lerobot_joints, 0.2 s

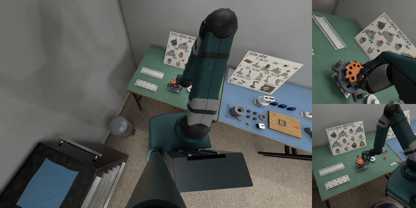R joints 9 42 137 -36 0, 470 -49 152, 0 0 -100, 99 -16 0, 1, tips 14 38 124, 24 55 126, 6 54 125. Torso joints 801. Base. Camera -4 169 927, 36 -2 -93, -7 -100 0
{"j1.pos": 9.0, "j2.pos": 41.7, "j3.pos": 137.0, "j4.pos": -35.7, "j5.pos": 0.2, "grip.pos": 1, "thumb_x.pos": 14.1, "thumb_y.pos": 38.3, "thumb_z.pos": 124.2, "index_x.pos": 24.1, "index_y.pos": 54.9, "index_z.pos": 125.7, "middle_x.pos": 6.2, "middle_y.pos": 53.6, "middle_z.pos": 125.4, "t1.pos": 801.0, "forward.pos": 0.0, "left.pos": 0.0, "turn_left.pos": 0.0}

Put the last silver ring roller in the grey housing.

{"j1.pos": 8.9, "j2.pos": 41.6, "j3.pos": 136.9, "j4.pos": -35.6, "j5.pos": 0.1, "grip.pos": 0, "thumb_x.pos": 14.1, "thumb_y.pos": 42.6, "thumb_z.pos": 123.1, "index_x.pos": 23.6, "index_y.pos": 52.5, "index_z.pos": 125.1, "middle_x.pos": 5.6, "middle_y.pos": 49.7, "middle_z.pos": 123.3, "t1.pos": 800.9, "forward.pos": -0.1, "left.pos": 0.0, "turn_left.pos": 0.0}
